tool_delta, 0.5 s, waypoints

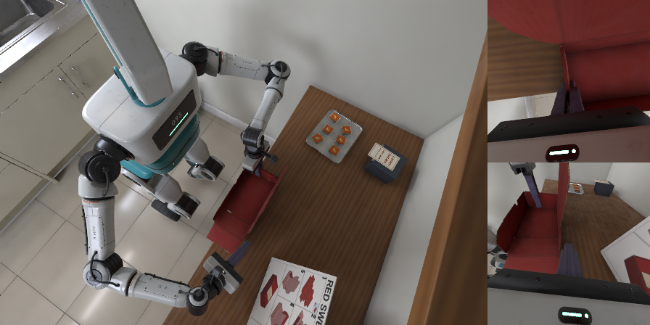R 52 967 79, 58 49 65, 75 0 -67, 0. L 109 989 376, 18 98 -11, -51 0 -86, 6. Base. Camera 1785, 4 92 39, 100 -4 0

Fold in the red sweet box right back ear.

R518438543499499501500 L500500501500499500501 B500500500
